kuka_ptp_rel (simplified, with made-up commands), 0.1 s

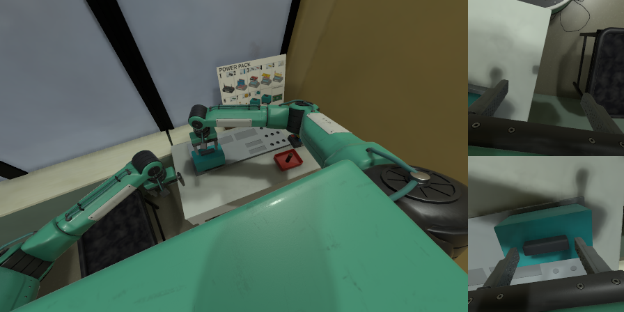R joints 63 27 -81 91 66 -87 66, 584 -91 874, 0 0 -100, 5 100 0, 84. L joints 43 34 -68 110 52 -96 67, 473 123 845, 0 0 -100, 0 100 0, 110. Torso joints 716. Base. Camera 120 -29 1494, 50 -23 -83, -41 -91 0

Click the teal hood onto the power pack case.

R: PTP_REL {A1 -0.33, A2 -0.15, A3 -0.13, A4 -0.35, A5 -0.31, A6 0.36, A7 -0.11}
